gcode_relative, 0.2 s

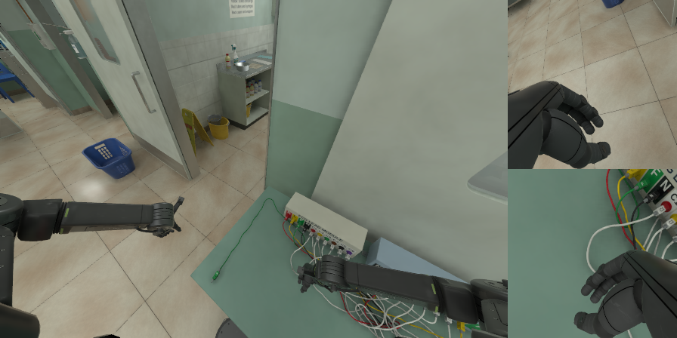R 265 -172 89, -46 30 -83, 83 -19 -53, 19, tips 12 23 104, 20 55 106, 5 55 105, -8 34 55, -18 33 50. L 432 311 172, 9 -29 -95, -25 -93 26, 17, tips 13 -24 105, 20 -54 105, 5 -54 105, -8 -33 56, -18 -33 50. Base. Camera 134 1 813, 70 0 -71, 1 -100 0

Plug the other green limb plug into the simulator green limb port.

T1 G91 G1 X7.0 Y28.4 Z-0.6 A1.9 B-2.3 C7.7 S18.7
T2 G91 G1 X0.0 Y0.0 Z0.0 A0.0 B0.0 C0.0 S16.7
